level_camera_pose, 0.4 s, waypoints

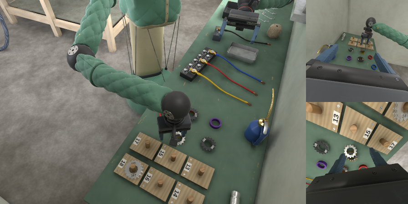R 76 691 376, 3 100 6, -99 4 -14, 73. L 331 470 690, -39 27 -88, -91 6 42, 110. Camera 781, 0 79 61, 100 0 0
R519673344503600506401504486073 L583617423461527412409506542110

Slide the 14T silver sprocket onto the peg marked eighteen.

R527678350502599514401504486073 L582617422461527412409506542110
